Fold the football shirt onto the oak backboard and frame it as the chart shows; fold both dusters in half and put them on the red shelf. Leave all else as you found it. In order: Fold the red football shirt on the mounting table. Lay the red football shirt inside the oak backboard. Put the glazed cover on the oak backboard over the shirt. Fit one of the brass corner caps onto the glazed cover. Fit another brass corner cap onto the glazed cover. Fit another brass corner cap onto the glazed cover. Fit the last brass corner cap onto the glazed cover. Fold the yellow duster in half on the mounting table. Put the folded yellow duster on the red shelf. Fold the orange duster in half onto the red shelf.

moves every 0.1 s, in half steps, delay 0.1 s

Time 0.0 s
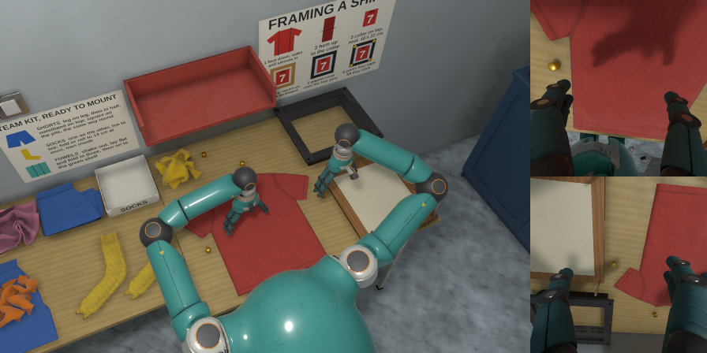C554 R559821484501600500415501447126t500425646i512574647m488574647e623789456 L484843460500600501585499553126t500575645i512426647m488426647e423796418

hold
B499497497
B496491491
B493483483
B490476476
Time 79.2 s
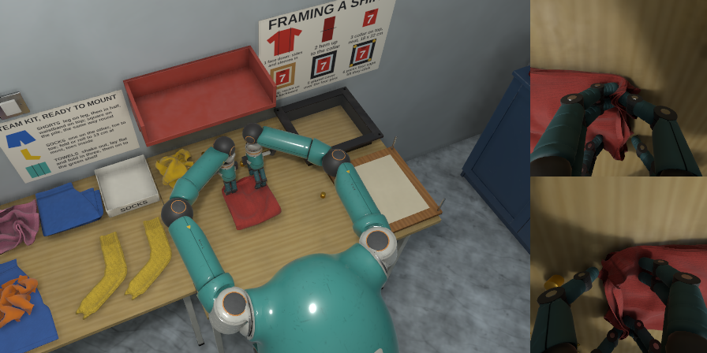C554 R493866519504600492541491409055t500463645i512536646m488536646e559811495 L465862506500600500459500591000t500506642i512492645m488491645e436800438

R500508500 L500502500
hold
hold
R500510500i500501501
hold
Rm500500501
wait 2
Rt500500501i500500501m500499500
R502508499500500500500t500502500i500498500m500498500
R502508496t500506499i500495499m500495499
R502510496497500500500t500512498i500491499m500491499
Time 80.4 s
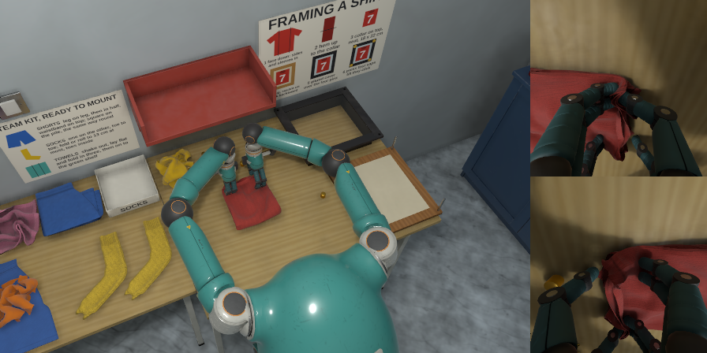C554 R493866519504600492541491409055t500463646i512535647m488535647e558811495 L465863506500600501459500591000t500506642i512492645m488491645e435800437

R502508496t500519496i500486498m500486498
R502508496t500525492i500480495m500480495
R503508498500500500500t500518494i500483496m500483496
R503506498t500508499i500489499m500489499
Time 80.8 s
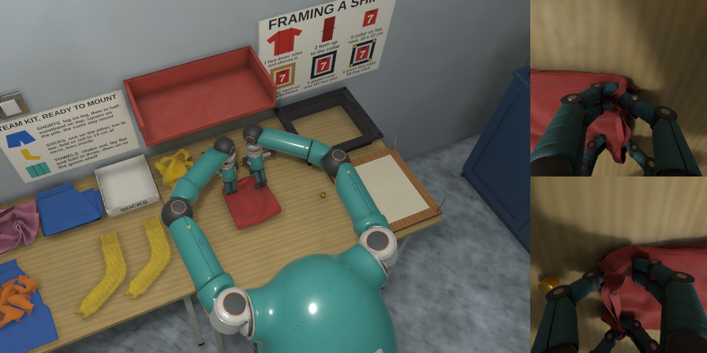C554 R493866518504599490541489410024t500482642i512524644m488523644e559811495 L465863506500600501459500591000t500506642i512492645m488491645e435800437

R502506496499500498500t500498503i500496501m500497501
Rt500496503i500499502m500500502 L500500500
R503508498497500500500t500494503i500503502m500503502
R502510496497500500500t500491503i500507503m500507503
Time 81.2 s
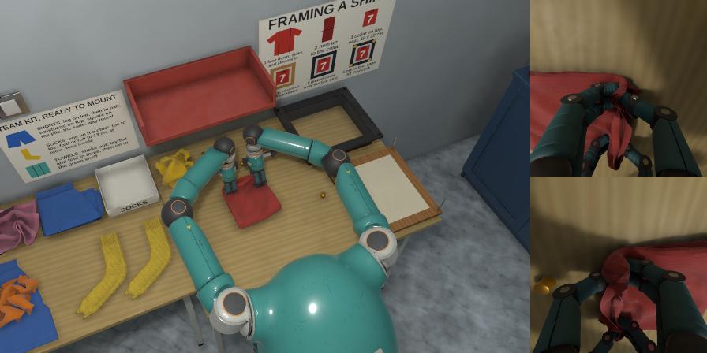C554 R494866517505599489541488410012t500486642i512515643m488515644e559811495 L465863506500600501459500591000t500506642i512492645m488491645e435800437

R504510495496500498500t500494503i500506503m500506503
R504508495t500495502i500507503m500506503
R504510495498500497500t500496502i500506503
R504510495496500498500t500500501i500501501m500501500
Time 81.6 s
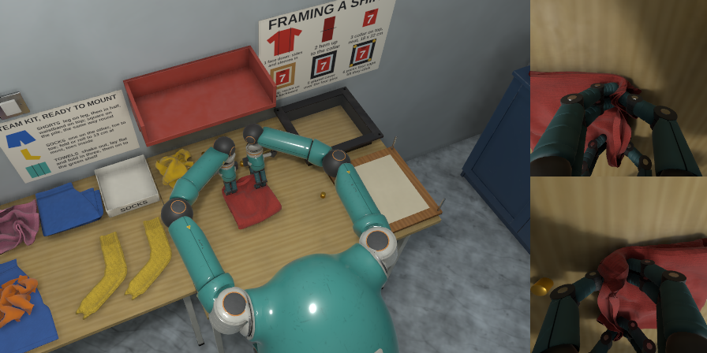C554 R494866517505599487541486410021t500480644i512518645m488518646e559812495 L465863506500600501459500591000t500506642i512492645m488491645e435800437

R504510495495500496500t500507498i500496499m500496499
R504510495495500496500t500514495i500490497m500490497
R502508493495500496500t500520492i500485495m500485495
R502506496496500498500t500518492i500485495m500485495
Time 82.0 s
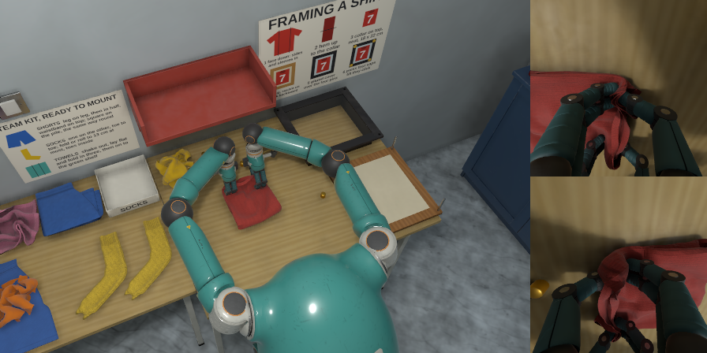C554 R495866516507599484540483410013t500485643i512516645m488516645e558812495 L465863506500600500459500591000t500506642i512492645m488491645e435800437

R502508496t500514493i500486495m500486495
R502508496t500514493i500486495m500486495
R504508495
Rt500515493i500486495
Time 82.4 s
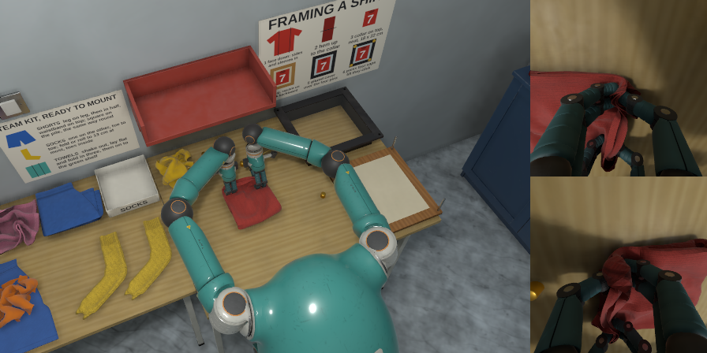C554 R495866515507598483540481410003t500491641i512512644m488511644e558812495 L465863506500600501459500591000t500506642i512492645m488491645e435800437

Rm500487495
hold
R500510497t500516492m500486494
Ri500486494
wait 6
R504500495500498500500 L502494499
R504492492504498502500 L502486496
R506482491507500502500 L502480493
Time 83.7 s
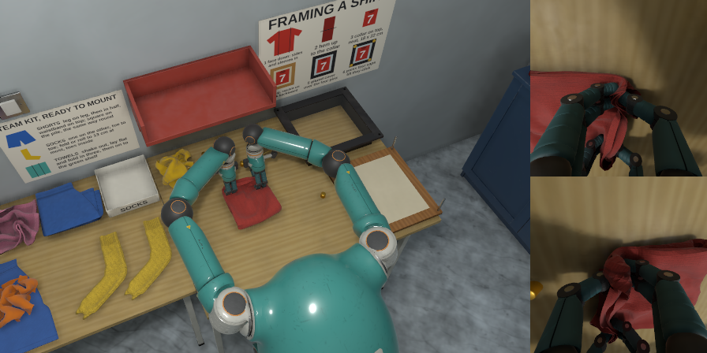C554 R495866514507598483541481411002t500491642i512511644m488510644e559812495 L465862506500600500459500591000t500506642i512492645m488491645e435800437

R507472490508500504500 L504476489
R508468487511500504500t500516492 L508470487497498500500
R508466484511500504500 L508466484
R508464484508500504500 L507464482
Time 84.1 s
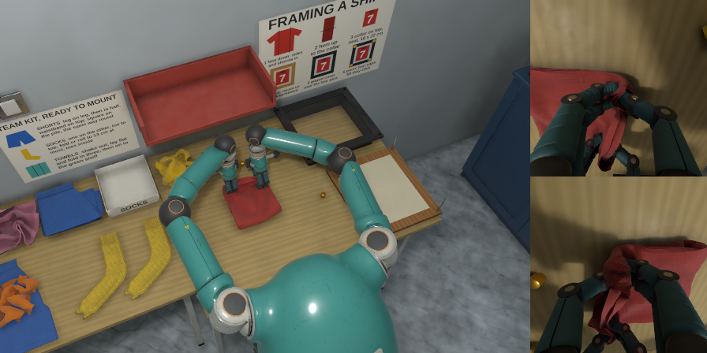C554 R497861512505599490541489410002t500491642i512510644m488510644e564809496 L466857503500600500459500591000t500506642i512492645m488491645e434797436

R508466484508500504500m500485494 L507466480
R508472484507500502500 L510470480
R508478484505500504500t500517491i500486494 L510472483
R508484487504500502500 L506478485
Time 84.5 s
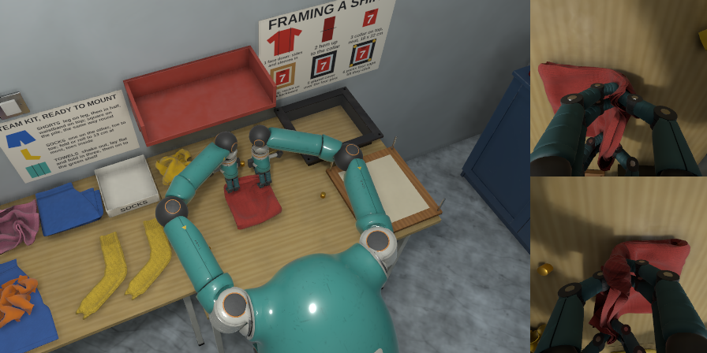C554 R498853508502600496542496409002t500491642i512510644m488510645e569806497 L468849499501600500458501591000t500506642i512492645m488491645e433793434

R504488489504500502500 L505484486
L502490493
Ri500486494
R500500500
